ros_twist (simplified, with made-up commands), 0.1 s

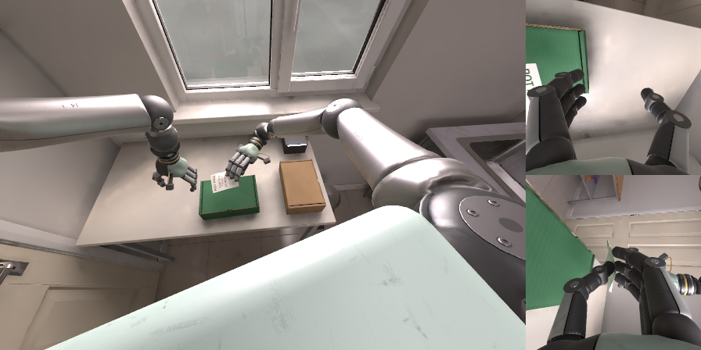R 509 -56 186, -59 78 -21, -13 16 98, 0, tips 0 -7 144, 23 8 146, 0 7 147, -23 7 146. L 543 146 199, 4 21 -98, 23 95 21, 84, tips 0 52 145, 23 -50 147, 0 -50 147, -23 -50 146. Base. Head -21 56. Camera 123 -26 759, 51 -20 -84, -36 -93 0

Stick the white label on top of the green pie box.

right_twist: {linear: {x: -0.017, y: 0.024, z: -0.110}, angular: {x: 0.00, y: 0.01, z: -0.04}}
right_gripper: {position: 0.000}
right_thumb: {thumb_x: 0.000, thumb_y: 0.000, thumb_z: 0.000}
right_index: {index_x: 0.000, index_y: 0.000, index_z: 0.000}
right_middle: {middle_x: 0.000, middle_y: 0.000, middle_z: 0.000}
right_ring: {ring_x: 0.000, ring_y: 0.000, ring_z: 0.000}
left_twist: {linear: {x: -0.045, y: -0.128, z: -0.035}, angular: {x: -0.01, y: 0.00, z: -0.04}}
left_gripper: {position: 0.085}
left_thumb: {thumb_x: 0.000, thumb_y: 0.000, thumb_z: 0.000}
left_index: {index_x: 0.000, index_y: 0.000, index_z: 0.000}
left_middle: {middle_x: 0.000, middle_y: 0.000, middle_z: 0.000}
left_ring: {ring_x: 0.000, ring_y: 0.000, ring_z: 0.000}
cmd_vel: {linear: {x: 0.000, y: 0.000}, angular: {z: 0.00}}
head: {pan: 0.00, tilt: 0.00}
